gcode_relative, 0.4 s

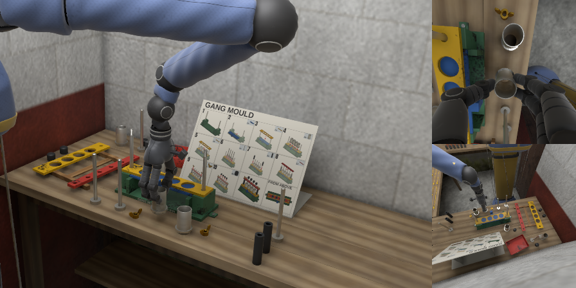R 526 -307 95, 1 0 -100, -99 -12 -1, 31, tips 0 -27 175, 15 27 177, -15 27 177. Base. Camera -565 -1238 860, 76 52 -39, 58 -81 6

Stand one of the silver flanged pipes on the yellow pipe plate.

G91 G1 X27.8 Y41.0 Z71.0 A0.3 B0.3 C-0.1 S16.0
